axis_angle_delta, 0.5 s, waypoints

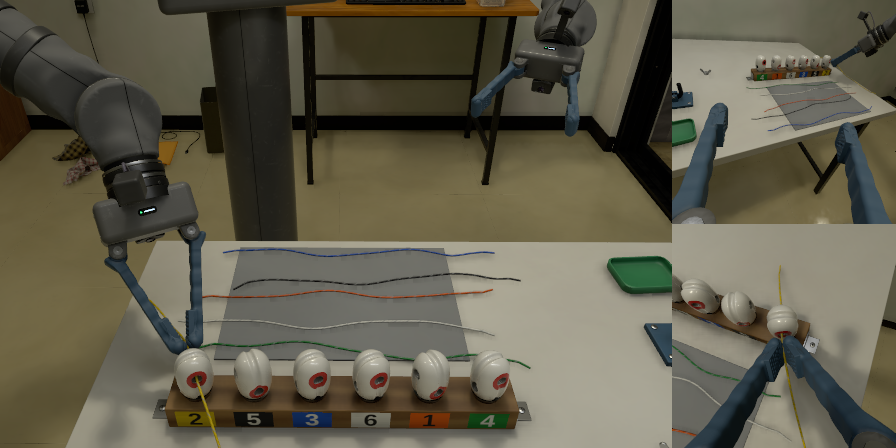R 670 -188 69, 63 12 -77, 20 -98 0, 0. L 444 334 161, 68 -68 -27, -71 -71 0, 124. Camera 1130 -154 520, -79 23 -57, 28 96 0

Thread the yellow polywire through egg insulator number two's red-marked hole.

right position: 0.0 0.0 0.0; rotation: 0.33 -0.48 -0.81 0.3
left position: 0.0 0.0 0.0
